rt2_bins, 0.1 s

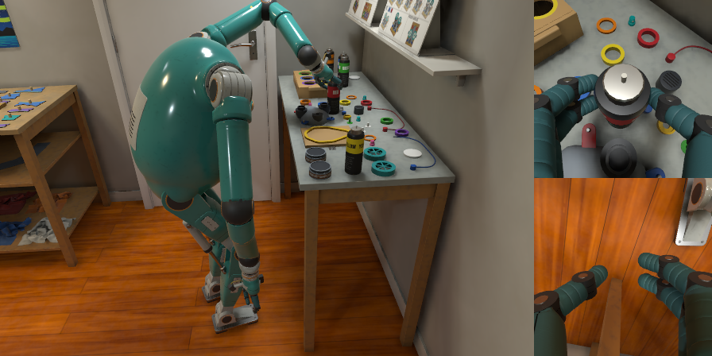R 41 -310 314, -1 -1 -100, -1 100 -1, 30, tips 0 -24 145, 12 23 147, -12 23 147. L 585 109 941, 67 32 -67, 43 -90 0, 44, tips 0 31 145, 12 -31 147, -12 -31 146. Base. Camera -216 -1256 1435, 29 81 -51, 93 -36 -4

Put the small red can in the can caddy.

0 128 128 128 128 128 128 196 128 128 128 128 128 128 128 128 128 128 128 129 128 128 128 196 128 128 128 128 128 127 128 128 128 128 128 128
